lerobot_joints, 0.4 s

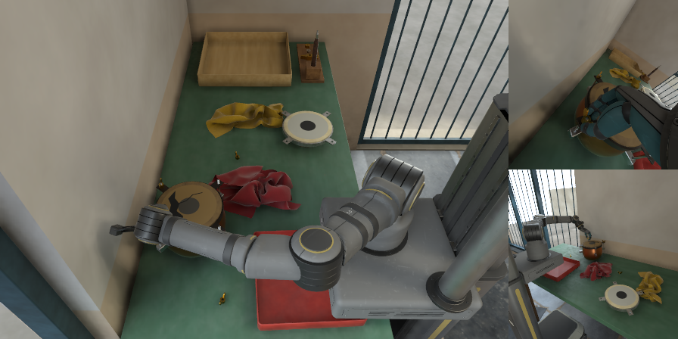R joints -54 83 -81 77 47 62 87, 592 -7 162, 25 -1 -97, -7 -100 -1, 15, tips 12 25 104, 18 53 106, 4 53 105. Torso joints 587. Base. Camera 338 525 945, 1 -69 -73, -100 -1 0
{"j1.pos": -53.5, "j2.pos": 83.2, "j3.pos": -81.2, "j4.pos": 77.2, "j5.pos": 46.6, "j6.pos": 61.8, "j7.pos": 87.5, "grip.pos": 19, "thumb_x.pos": 12.1, "thumb_y.pos": 25.2, "thumb_z.pos": 104.4, "index_x.pos": 17.6, "index_y.pos": 53.3, "index_z.pos": 105.6, "middle_x.pos": 3.9, "middle_y.pos": 53.1, "middle_z.pos": 105.5, "t1.pos": 586.6, "forward.pos": 0.0, "left.pos": 0.0, "turn_left.pos": 0.0}

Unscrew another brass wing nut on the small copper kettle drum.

{"j1.pos": -46.5, "j2.pos": 54.3, "j3.pos": -57.8, "j4.pos": 96.9, "j5.pos": 51.4, "j6.pos": 22.9, "j7.pos": 11.4, "grip.pos": 19, "thumb_x.pos": 11.8, "thumb_y.pos": 25.4, "thumb_z.pos": 104.2, "index_x.pos": 17.6, "index_y.pos": 53.2, "index_z.pos": 105.6, "middle_x.pos": 3.9, "middle_y.pos": 52.7, "middle_z.pos": 105.6, "t1.pos": 586.2, "forward.pos": 0.1, "left.pos": 0.0, "turn_left.pos": 0.0}
